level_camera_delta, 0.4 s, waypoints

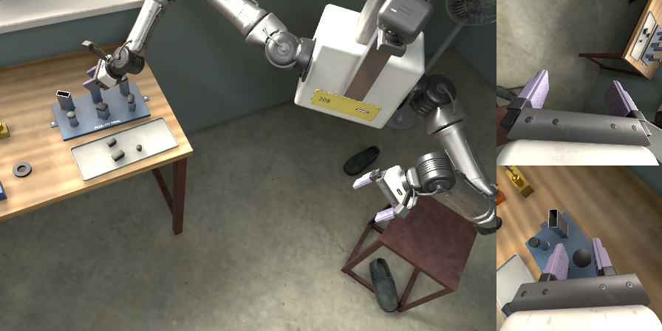R -352 1061 921, -75 66 1, 2 1 100, 42. L 460 857 449, -56 83 -4, -63 -39 67, 94. Camera 1175, 14 85 51, 99 -16 0

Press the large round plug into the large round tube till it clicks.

R500490501500500500500 L499500500
